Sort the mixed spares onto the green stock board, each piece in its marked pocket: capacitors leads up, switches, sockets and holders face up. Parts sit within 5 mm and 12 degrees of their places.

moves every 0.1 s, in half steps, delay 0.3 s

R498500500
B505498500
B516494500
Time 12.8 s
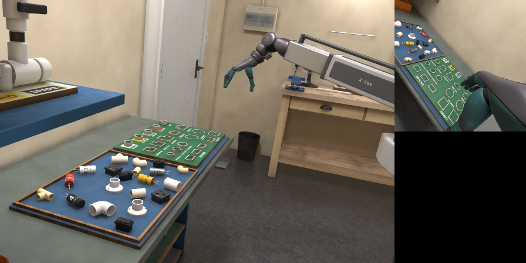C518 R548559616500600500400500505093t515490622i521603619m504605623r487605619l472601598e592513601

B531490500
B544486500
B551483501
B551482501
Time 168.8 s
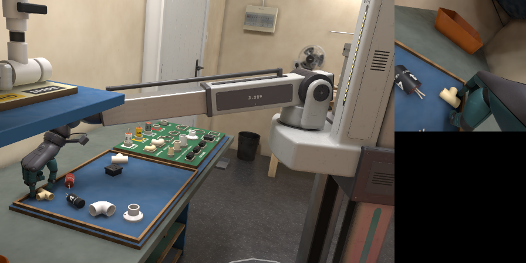C518 R395626475500600500450500413019t516521622i515574623m507536587r492531578l482532570e430571506

Rt499505500i500494500
Ri500494500
Rt500504500i500494499
Rt500504500i501494499
Rt500504500
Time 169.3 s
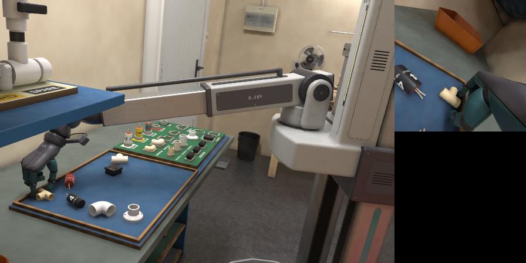C518 R395626475500600500450500413016t515523622i515571623m507536587r492531578l482532570e430571506

Rt500504500i500501500
Rt500504500
Rt500505500
Rt500505500
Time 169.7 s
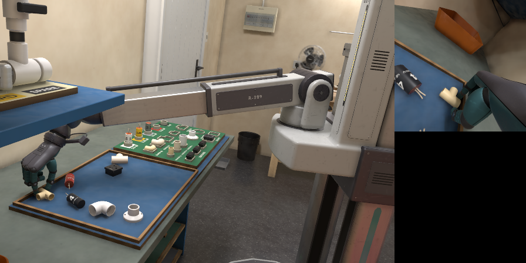C518 R395626475500600500450500413007t515528622i516564622m507536587r492531578l482532570e430571506

Rt500505500i500504501
Rt500502499i500502500
Rt501505498i501495499m500499498r500500497l501500499
Rt501511496i501488498m500498496r500499496l501499496
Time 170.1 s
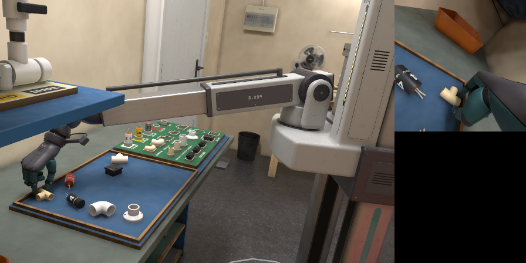C518 R395626475500600500450500413004t515533622i515566622m507536587r492531578l482532570e430571506

R500496502t501512496m500498496r500499496l502499496
R500484502m500498496r500499496l502499496
R501468506m500498496r500499496l502500496
R508450519500502500500i501489498m500498496r500499496l501499496
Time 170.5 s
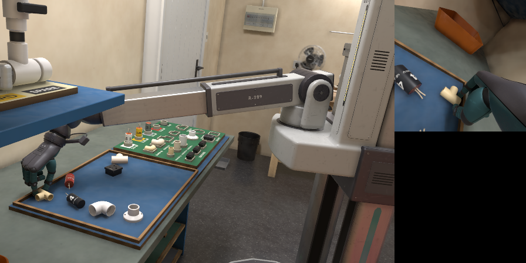C518 R395626475500600500450500413000t515536621i515566623m507535584r492531576l482532568e430571506

R520438537500508500500i502489498m500499496r500499496l501499496
R535442562500514500500m500499496r500499496l500499496
R544454585500520500500m500499496r500499496
R550472598500522500500m500499496r500499496l500500498
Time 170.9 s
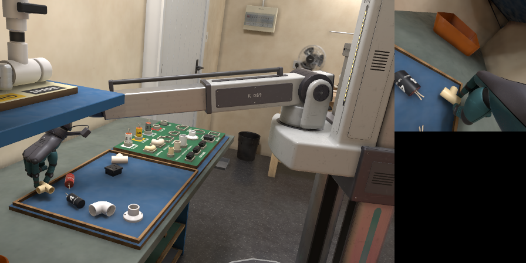C518 R396618477500600500449500414000t515537621i515567623m507533580r492529572l484531562e431566507

R555486603500524500500m500499496r500499496l500501498
R558496605500524498500
R556500605500524498500m500500497r500500497
R556500607502524500500
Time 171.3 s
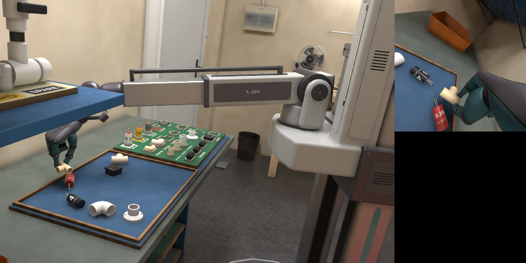C518 R404611492499600500439500421000t515536621i516566623m507532575r492528568l483530559e443557520

R556500607502524500500
R556502607502524498500m500501498r500501498
R556502605502526498500
R556502607502526498500
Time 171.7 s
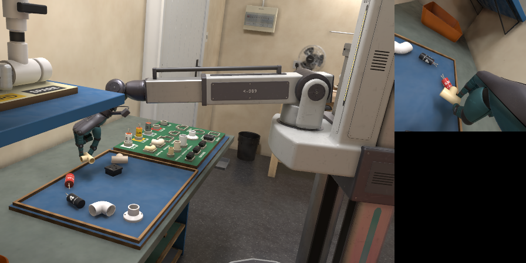C518 R416610514499600500426499433000t515536621i516566623m507531572r492528565l483531557e459557536

R556500607502524500500
R556500607500524500500
R556500607500524500500
R556502607502526498500
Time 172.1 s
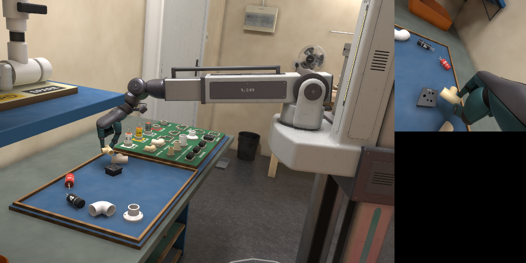C518 R430610539500600500414500450000t515536621i516566623m507532570r492529564l483531557e474556551

R556502605502526498500
R554502606502524498500
R554500607502524500500
R554502607502524500500
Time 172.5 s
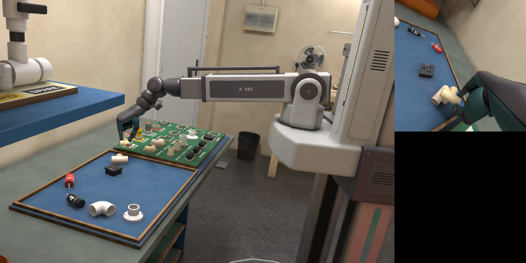C518 R442610560500600500406500466000t515536621i516566623m507532570r492529564l483531557e489556566

R556502607502524498500
R556502607502526498500
R556502607502526498500
R554502606502524498500
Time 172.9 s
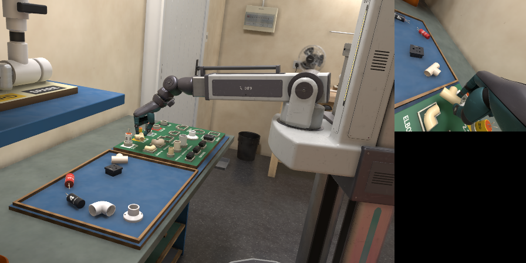C518 R453610582500600500402499483000t515536621i516566623m507532570r492529564l483531557e501556579

R554502607502524500500
R556500607502526500500
R556502607502526498500
R554504606502524498500
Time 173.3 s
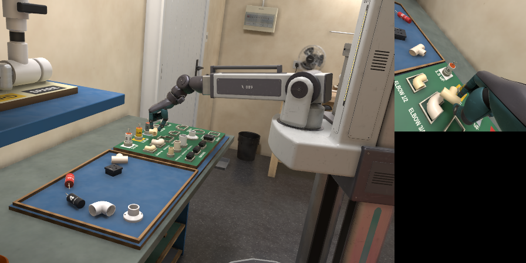C518 R464610601500600500400500498000t515536621i516566623m507532570r492529564l483531557e512556593

R553508604502524498500
R549516594502522498500
R541522582502520500500
R526528556502514500500
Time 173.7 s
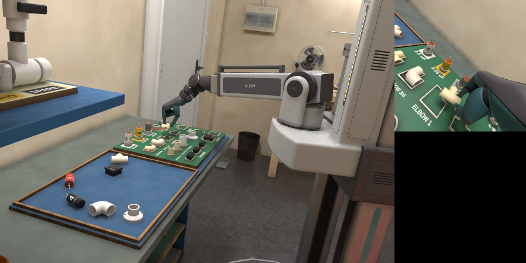C518 R477610626500600500402500518000t515536621i516566623m507532570r492529564l483531557e522556606

R513530532t503510497
R505522513502502498500
hold
hold
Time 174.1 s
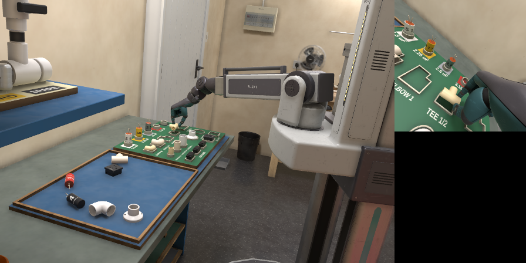C518 R485614640500600500405500530000t515536621i516566623m507532570r492529564l483531557e528559617

Rt500510496
hold
hold
R496502499
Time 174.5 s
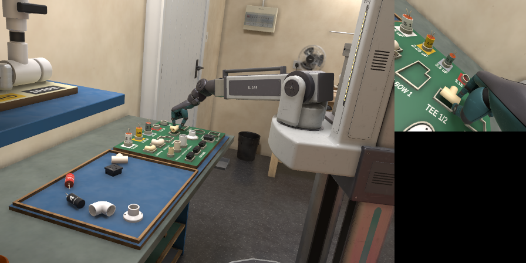C518 R486617642501600500405501531000t517536622i516566623m507532570r492529564l483531557e528561618

R495502497
hold
hold
hold
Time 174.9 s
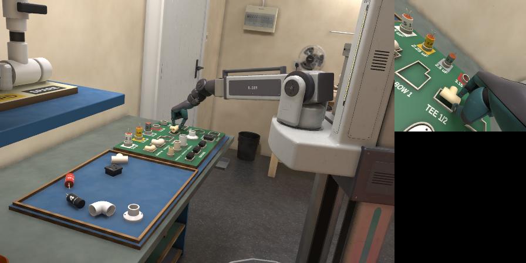C518 R485617641501600500405501531000t516537622i516566623m507532570r492529564l483531557e528561618

R500502500498500502500
R502506500495500505500
R504510501493500507500
R502512502495500505500
R500512500
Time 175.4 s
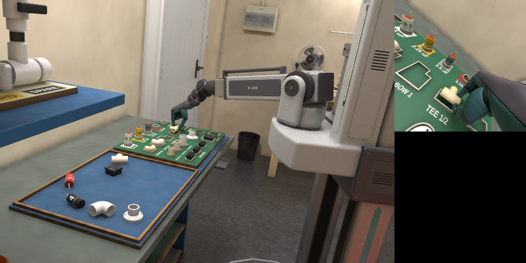C518 R485617641500600500405500531000t516537622i516566623m507532570r492529564l483531557e528562618

R498512500
R498510500
R498506500
hold
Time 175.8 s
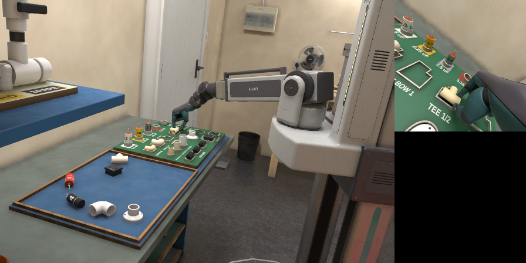C518 R486619641497600497405498530000t516537622i516566623m507532570r492529564l483531557e530564619

hold
R498500498500498500500t501508497i501491498
Rt500503499i500497500
R498500500500498500500t500499500i500501500r500500501
Rr500500501
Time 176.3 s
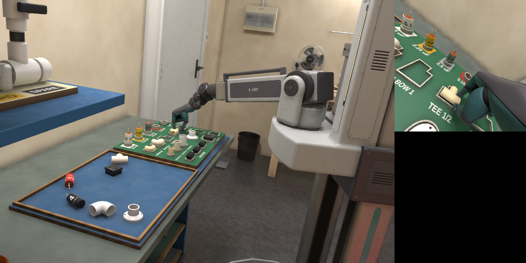C518 R486621641497600497405498530000t516537622i516566623m507532570r492529564l483531557e530565619

Rt500499500i501500500r500500499
Rt500499500i500501500r500500499
Rt500497500i500503500
R498498498t500491500i499507500m500500504r500500503l500500503
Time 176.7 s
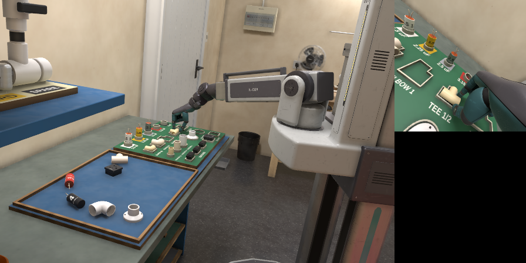C518 R486620641497600497404498529000t515535622i516568623m507532570r492529565l483531557e530565620

R497488496t500487500i500509500m500501507r499501506l500499506
R495474493i500506500m500502512l499500509
R485460476500498500500i500502500l500500505
R473454455500494500500i499499500m499502506r500501503l500501503
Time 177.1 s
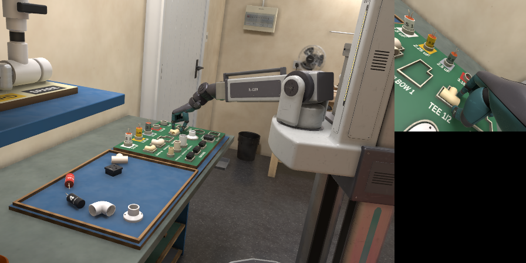C518 R486620641497600497404498529008t515529622i516573623m507532572r493529567l483531558e530565620

R457462429500488500500t500498500i499498500m499501503r500501503l500501502
R447474411502484500500m500501503r500501503
R442486402502482498500m500501503r499501503l500501502
R441494400500482498500i500499500m500501503r499501504l500501505
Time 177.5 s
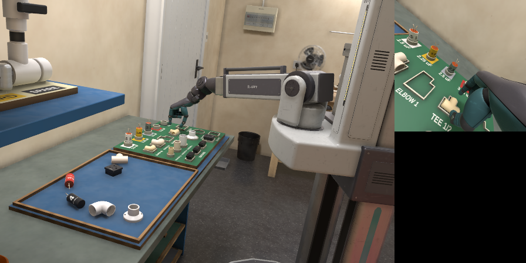C518 R482612635497600497404498527019t515521622i515576623m506535582r492530573l482531565e528559616

R441500400500482500500m500501502
R439502398500482500500l500501502
R439502398500482500500l500500501
R441500400500482500500
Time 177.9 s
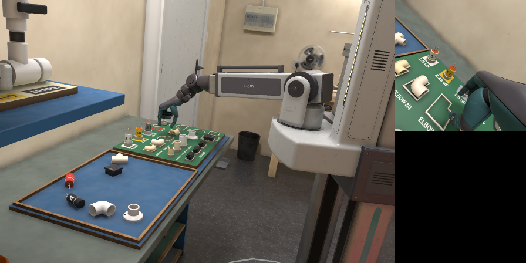C518 R471609614499600498401499514020t515520622i515575623m506536586r491531577l482532569e520555602

R441500400500480500500
R441502400500482500500
R441502398500482500500
R441502400500482500500
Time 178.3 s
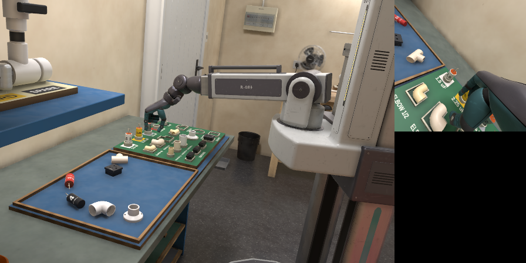C518 R459609593499600499400499501020t515520622i515575623m506536587r491532579l482532570e510555587

R439506400498482500500
R442510402498482500500
R448518413500484500500
R455526427500486500500
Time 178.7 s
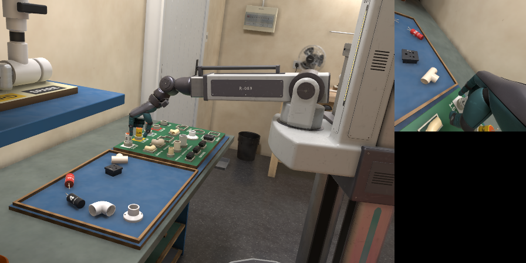C518 R447609572500600500401500488020t515520622i515575623m506536587r491532579l482532570e499555573

R467532449500490500500
R482532473
R492520491498498502500
R498508498
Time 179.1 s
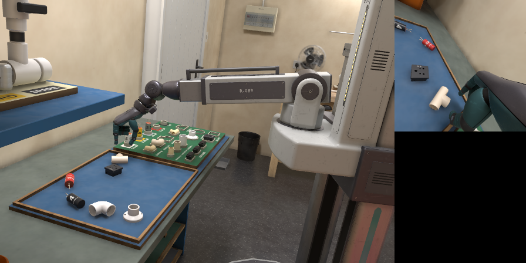C518 R437613555501600501403501478020t515520622i515575623m506536587r491532579l482532570e488558561

hold
hold
hold
hold
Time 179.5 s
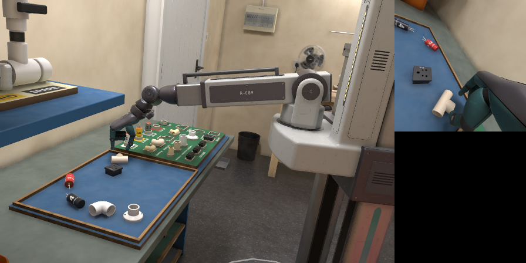C518 R436617552500600500403500476020t515520622i515575623m506536587r491532579l482532570e486562558

hold
R500500502
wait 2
R498502502
hold
R498506502
R498514502
R496526503
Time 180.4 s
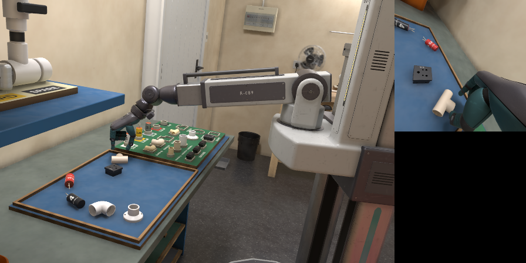C518 R436617553500600500403500476020t515520622i515575623m506536587r491532579l482532570e486562559

R496534503502500500500
R498536502
R498528502
R498516502
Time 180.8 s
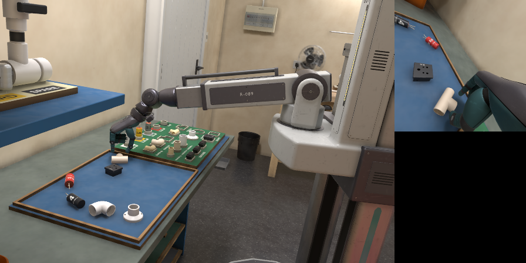C518 R435620553500600500403500476020t515520622i515575623m506536587r491532579l482532570e486564559

R500508500
R500502500
hold
hold
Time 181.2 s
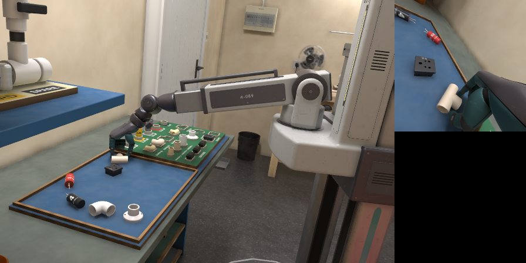C518 R435625553500600501403500476020t515520622i515575623m506536587r491532579l482532570e485569559

Rt500503500i500491499
Rt500505500i501490499
hold
Rt500504500i500498500
Rt500503500
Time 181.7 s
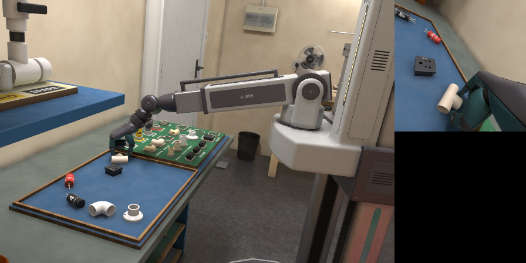C518 R436626553500600501403500476017t515521622i515570623m506536587r491532579l482532570e485569559

Rt500504500
Rt500499500i500498500
Rt500503499r500500499
Rt500507498i501493499m500499497r501499496l501500498
Rt501513497i502490498m500498496l502499496
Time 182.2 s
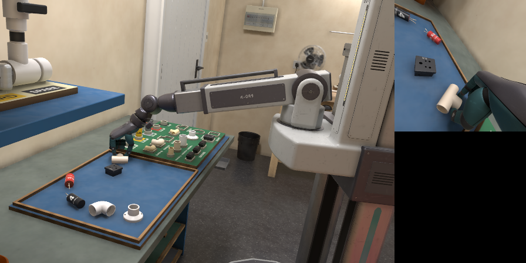C518 R436625553500600501403500476010t515526622i515567623m506536587r491532579l482532570e485569559

R498494500m500498496r500499496
R498480502t501513497i501488498m500498496r500499496l502500496
R504458507500498498500t501512497m500498496r500499496l501500496
R508438519500494498500t501511497m500499496r500499496l501499496
R516430542500488500500m500499496r500499496l501499496
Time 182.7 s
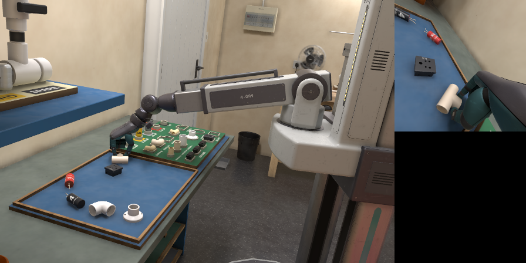C518 R435625553500600501403500476007t515528622i516565623m506535583r492531575l483531567e485568559

R530434567500482500500t501513496m500499496r500499496l501500496
R541450592500478500500m500499496r500499496
R545470603500474500500i501490498m500499496r500499496l500500498
R546486609500472500500m500499496r500500496l500500498
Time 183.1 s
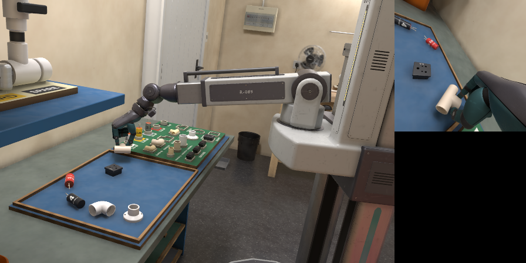C518 R437615556500600501404501473006t515528622i515564622m507533579r492530572l484530562e487559563

R548496609500472498500
R549500611500472498500m500500497r500500497
R549502611500472498500
R549502611500472498500
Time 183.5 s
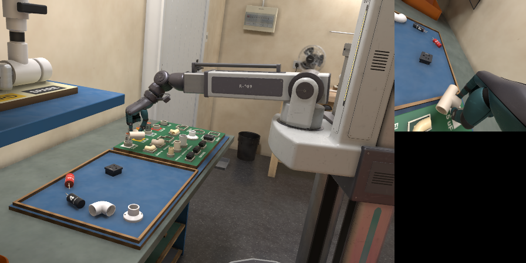C518 R447606577499600501410500455005t515527622i515564622m507532573r492528567l484530558e493553583

R549502611500470498500t502513496m500501499r500500497
R547502611502470498500
R547502611502472498500
R548502609500472498500
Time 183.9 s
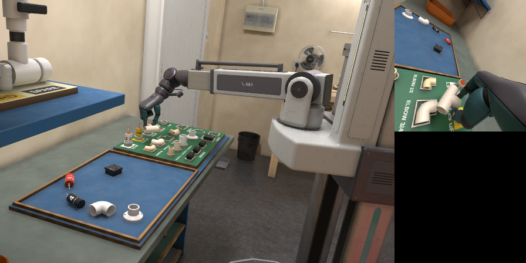C518 R456606597499600500420499440005t515527622i515564622m507532571r492528565l483531556e497553606

R549502611500472498500
R547502611502472498500
R546502609502472498500
R548506609502472498500
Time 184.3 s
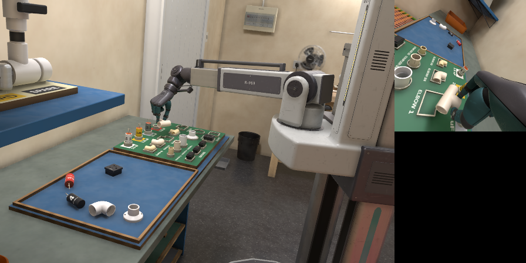C518 R467606622499600500436499423006t515527622i515564622m507533570r492528564l483531556e501553629

R548512609502472498500
R545524601500472498500
R538536586500476498500
R525544562502484498500
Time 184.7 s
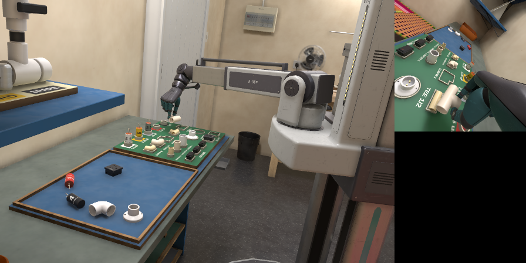C518 R476606642499600500450499413006t516527622i515564622m507533570r492528564l483531556e504553652

R513542534502492498500
R505532513502496500500
R500516502
hold
